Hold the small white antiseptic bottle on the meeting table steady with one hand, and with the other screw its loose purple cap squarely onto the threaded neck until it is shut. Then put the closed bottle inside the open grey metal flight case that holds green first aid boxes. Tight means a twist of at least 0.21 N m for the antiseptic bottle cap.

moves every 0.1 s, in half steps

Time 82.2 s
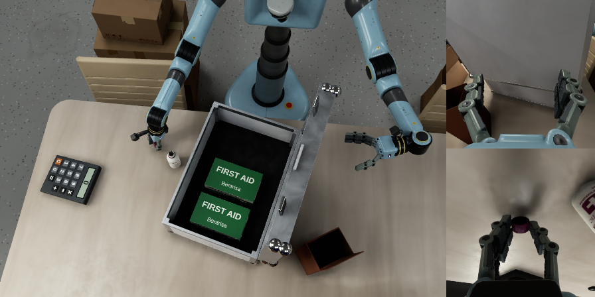C568 R415897414478597488548500412029e454845496 L598815372401509489491527596104e637818456

R498498501477500541500
R500498500477500541500
R500500500478502542500
R500500500478502542500
R498500501478500542500
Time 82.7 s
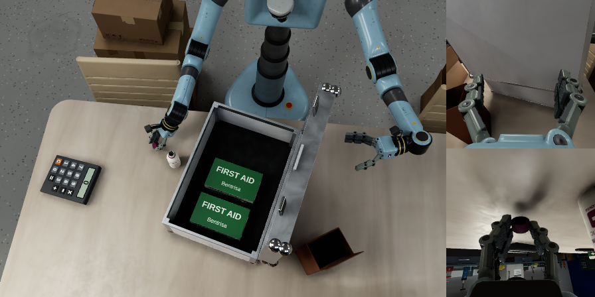C568 R415896413446579471547500412029e463857507 L598815372401509489491527596104e637818456

R498500501479500540500
R500502500479500537500
R500508500483500530500
R500508500488500520500
hold
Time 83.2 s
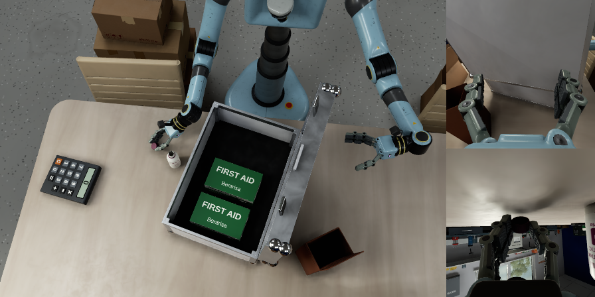C568 R415898414427555460548500412029e471863514 L598815372401509489491527596104e637818456

R500500500499500503500
hold
hold
R500498500500500500513
hold
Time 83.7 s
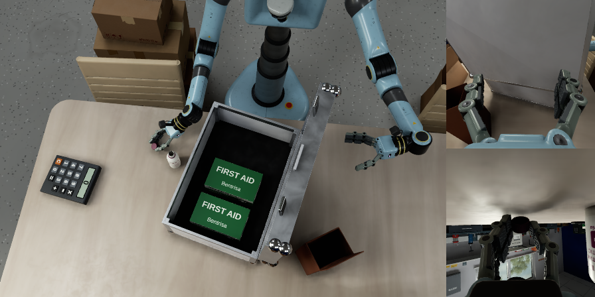C568 R415898413426554460548500412032e472863514 L598815372401509489491527596104e637818456

hold
hold
hold
hold
R498498501504500491506
R498496501511500478500
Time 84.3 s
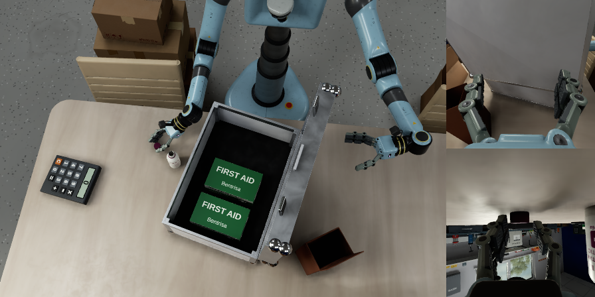C568 R415898413427556461548500412042e471863514 L598815372401509489491527596104e637818456

R498494501516500468500
R500496500521500463500
R500500500521500460500
R503502501523500459500
R502504503523500459500
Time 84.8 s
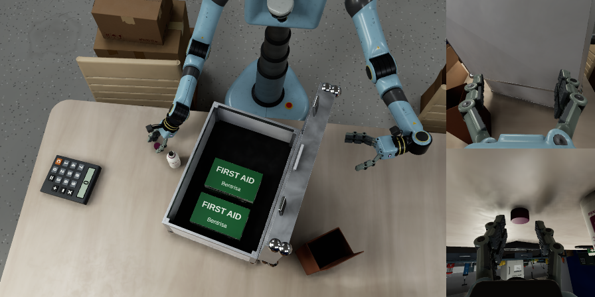C568 R415897413446579471547500412048e462856506 L598815372401509489491527596104e637818456

R504504503522500458500
R502506503522500458500
R502506503521500460500
R505508504521500460500
R505508504521500460500
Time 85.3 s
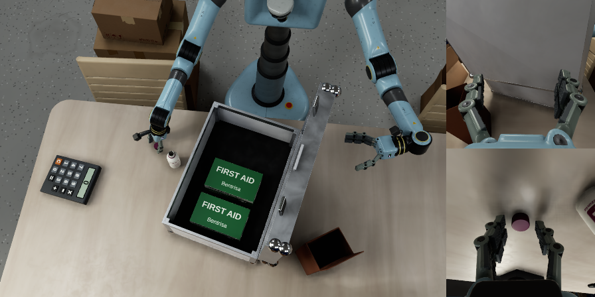C568 R416899414477597488547500412048e454844495 L598815372401509489491527596104e637818456

R504510503518498467500
R504510503513498474500
R504506503508500486500
hold
R501498502500500500500
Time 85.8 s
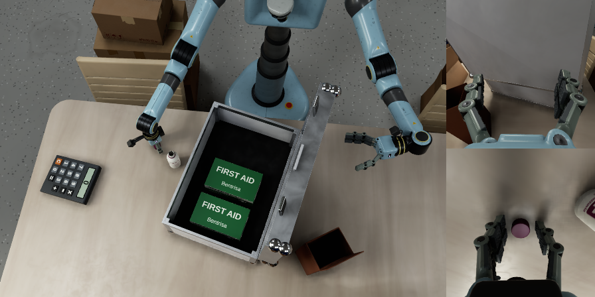C568 R417902414500600500547500412048e452831485 L598815372401509489491527596104e637818456

hold
hold
hold
R500500500500500500473
hold
hold
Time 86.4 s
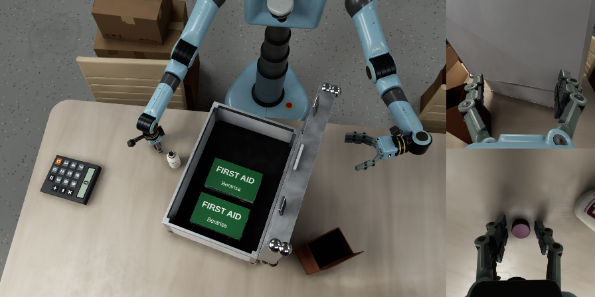C568 R417902415500600500547500412041e451832485 L598815372401509489491527596104e637818456

hold
hold
hold
R500484500
R500458500498500501504
